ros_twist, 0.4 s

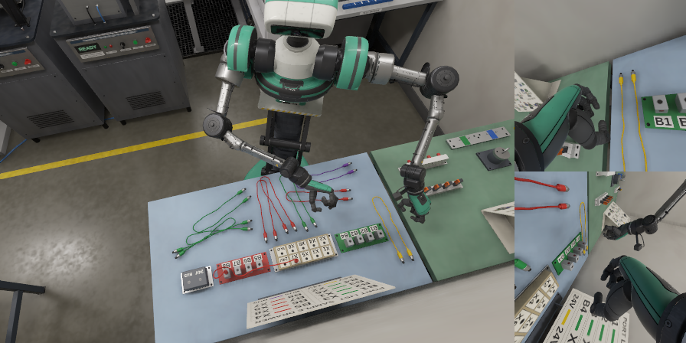R 490 207 1026, 79 36 -50, -42 91 0, 14, tips 17 26 106, 17 67 108, 6 43 74, -10 40 66, -21 39 59. L 409 537 947, 0 -7 -100, -60 -80 5, 14, tips 17 -27 107, 17 -68 108, 6 -43 74, -10 -40 67, -21 -39 59. Base. Camera 885 52 2021, -46 -12 -88, -20 98 -3

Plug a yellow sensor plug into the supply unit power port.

right_twist: {linear: {x: 0.000, y: 0.000, z: 0.000}, angular: {x: 0.00, y: 0.00, z: 0.00}}
right_gripper: {position: 0.014}
right_thumb: {thumb_x: 0.000, thumb_y: 0.000, thumb_z: 0.000}
right_index: {index_x: 0.000, index_y: 0.000, index_z: 0.000}
right_middle: {middle_x: 0.000, middle_y: 0.000, middle_z: 0.000}
right_ring: {ring_x: 0.000, ring_y: 0.000, ring_z: 0.000}
right_little: {little_x: 0.000, little_y: 0.000, little_z: 0.000}
left_twist: {linear: {x: 0.068, y: 0.041, z: 0.048}, angular: {x: -0.05, y: -0.44, z: 1.21}}
left_gripper: {position: 0.014}
left_thumb: {thumb_x: 0.000, thumb_y: 0.000, thumb_z: 0.000}
left_index: {index_x: 0.000, index_y: 0.000, index_z: 0.000}
left_middle: {middle_x: 0.000, middle_y: 0.000, middle_z: 0.000}
left_ring: {ring_x: 0.000, ring_y: 0.000, ring_z: 0.000}
left_little: {little_x: 0.000, little_y: 0.000, little_z: 0.000}
cmd_vel: {linear: {x: 0.000, y: 0.000}, angular: {z: 0.000}}
